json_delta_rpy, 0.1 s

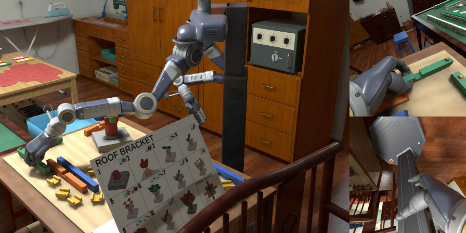R 85 -81 763, -42 90 -13, -31 -27 -91, 96, tips 15 -12 123, 21 106 124, 4 106 125, -13 107 122, -28 104 102. L 634 592 841, 27 -21 -94, -61 -79 0, 14, tips 16 -33 124, 23 -63 125, 6 -62 125, -10 -40 62, -21 -40 56. Base. Camera -141 1844 1606, 16 -90 -40, -99 -16 -3

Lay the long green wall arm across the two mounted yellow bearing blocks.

{"left": {"position": {"x": -3.1, "y": -3.1, "z": 13.4}, "rotation": {"roll": 0.0, "pitch": 0.1, "yaw": -0.3}, "grip": 0.01, "ring": {"ring_x": 0.1, "ring_y": 0.2, "ring_z": -1.6}}}
